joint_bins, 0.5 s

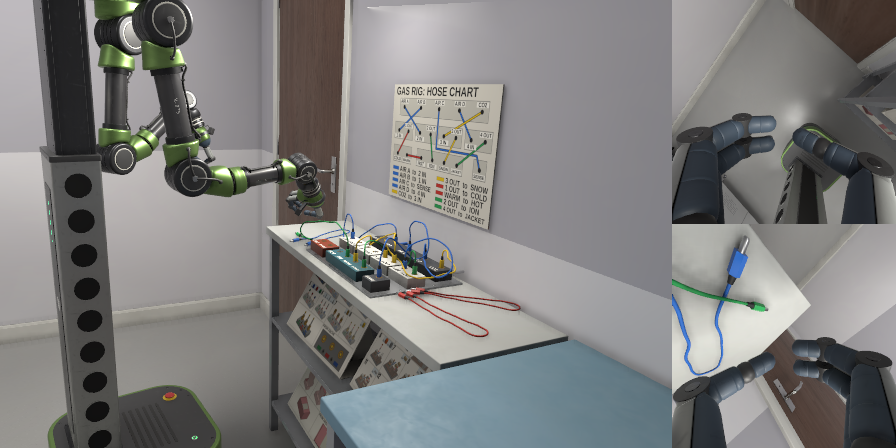R joints 0 2 95 18 -62 -118, 559 -79 947, 15 79 -59, -68 52 51, 16, tips 0 -17 130, 12 16 131, -12 16 131. L joints 26 -14 140 27 -109 100, 358 341 1058, 11 33 -94, 48 -84 -24, 16, tips 0 17 130, 12 -16 131, -12 -16 130. Torso joints 744. Base. Camera -301 -1566 1334, 54 80 -24, 83 -55 3

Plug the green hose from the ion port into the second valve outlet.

108 143 90 115 157 76 34 128 128 128 128 128 128 128 128 128 128 128 128 128 128 128 33 128 128 128 128 128 128 128 128 128 128 128 128 128
